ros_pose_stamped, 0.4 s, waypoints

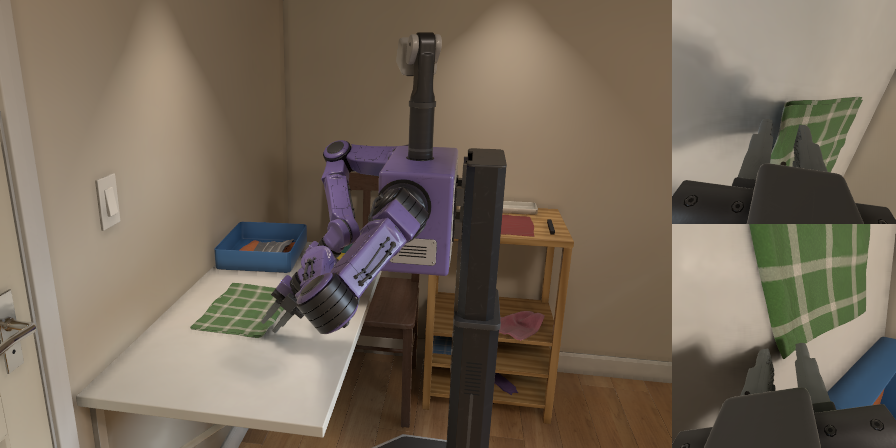R 387 -80 816, 61 -1 -79, 79 0 61, 25. L 389 183 817, 61 -1 -79, 79 0 61, 25. Base. Camera -71 1509 1526, 21 -93 -31, -98 -22 0
right_pose: {position: {x: 0.3870, y: -0.0800, z: 0.8164}, orientation: {x: 0.669, y: 0.669, z: 0.225, w: 0.232}}
right_gripper: {position: 0.0254}
left_pose: {position: {x: 0.3886, y: 0.1830, z: 0.8172}, orientation: {x: 0.670, y: 0.668, z: 0.226, w: 0.230}}
left_gripper: {position: 0.0254}
base: {forward: 0.0000, left: 0.0000, turn_left: 0.000}

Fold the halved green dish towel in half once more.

right_pose: {position: {x: 0.3931, y: -0.0772, z: 0.8506}, orientation: {x: 0.718, y: 0.673, z: 0.126, w: 0.129}}
right_gripper: {position: 0.0304}
left_pose: {position: {x: 0.4027, y: 0.1792, z: 0.8512}, orientation: {x: 0.715, y: 0.676, z: 0.129, w: 0.126}}
left_gripper: {position: 0.0304}
base: {forward: 0.0000, left: 0.0000, turn_left: -0.001}
